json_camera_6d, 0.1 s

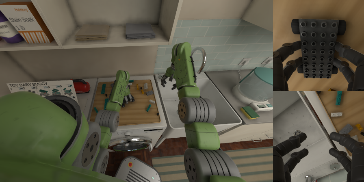R 229 -40 702, 0 64 77, -90 -33 28, 44, tips 18 -30 146, 18 30 146, -18 30 146, -18 -30 146. L -92 65 860, 0 64 77, -57 -63 53, 57, tips 18 35 146, 18 -37 146, -18 -37 146, -18 36 146. Base. Camera 742, 0 -64 -77
{"right": {"position": [0.229, -0.040, 0.702], "rotation": [-0.432, 0.694, -0.576, -0.902, -0.331, 0.277], "gripper": 0.044, "thumb": [0.018, -0.030, 0.146], "index": [0.018, 0.030, 0.146], "middle": [-0.018, 0.030, 0.146], "ring": [-0.018, -0.030, 0.146]}, "left": {"position": [-0.092, 0.065, 0.860], "rotation": [-0.822, 0.438, -0.364, -0.569, -0.631, 0.527], "gripper": 0.057, "thumb": [0.018, 0.035, 0.146], "index": [0.018, -0.037, 0.146], "middle": [-0.018, -0.037, 0.146], "ring": [-0.018, 0.036, 0.146]}, "base": [0.000, 0.000, 0.000]}

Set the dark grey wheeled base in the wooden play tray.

{"right": {"position": [0.229, -0.040, 0.703], "rotation": [-0.432, 0.695, -0.575, -0.902, -0.332, 0.277], "gripper": 0.044, "thumb": [0.018, -0.030, 0.146], "index": [0.018, 0.031, 0.146], "middle": [-0.018, 0.031, 0.146], "ring": [-0.018, -0.031, 0.146]}, "left": {"position": [-0.092, 0.065, 0.861], "rotation": [-0.822, 0.438, -0.365, -0.570, -0.630, 0.527], "gripper": 0.043, "thumb": [0.018, 0.032, 0.145], "index": [0.018, -0.031, 0.146], "middle": [-0.018, -0.031, 0.146], "ring": [-0.018, 0.030, 0.145]}, "base": [0.000, 0.000, 0.000]}
